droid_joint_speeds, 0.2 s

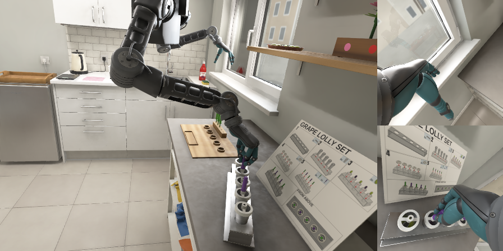R joints -10 51 -16 103 10 -56 65, 453 -435 140, 1 0 -100, 86 -50 1, 2, tips 14 36 125, 24 50 126, 6 56 125, -10 43 56. L joints -45 39 55 133 64 -74 -3, 323 499 383, 0 0 -100, -100 0 0, 96, tips 15 12 123, 21 -106 124, 4 -106 125, -13 -107 122. Torso joints 636. Base. Camera 334 -1195 553, -12 92 -37, 98 16 8

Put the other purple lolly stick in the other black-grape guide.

[0.00, 0.00, 0.00, 0.00, 0.00, 0.00, 0.00, 1.00, 0.002, -0.025, 0.010, 0.005, 0.009, 0.005, 0.001, 0.016, 0.012, 0.000, 0.000, 0.000, 0.00, 0.00, 0.00, 0.00, 0.00, 0.00, 0.00, 0.00, 0.000, 0.000, 0.000, 0.000, 0.000, 0.000, 0.000, 0.000, 0.000, 0.000, 0.000, 0.000, 0.000, 0.000, 0.000, 0.00]
